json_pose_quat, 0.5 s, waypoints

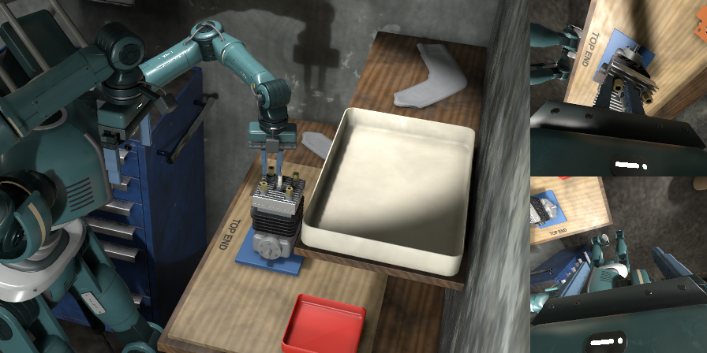R 311 -166 527, 0 0 -100, 0 -100 0, 110. L 442 285 221, 1 0 -100, 96 27 1, 22. Base. Camera 799 -1071 1240, -21 77 -60, 96 29 3
{"right": {"position": [0.311, -0.166, 0.527], "rotation": [0.000, 1.000, 0.000, 0.000], "gripper": 0.110}, "left": {"position": [0.442, 0.285, 0.221], "rotation": [0.004, 0.604, 0.797, 0.001], "gripper": 0.022}, "base": [0.000, 0.000, 0.000]}

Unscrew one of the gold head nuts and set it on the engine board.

{"left": {"rotation": [0.004, 0.934, 0.358, 0.001]}, "base": [0.000, 0.000, -0.001]}
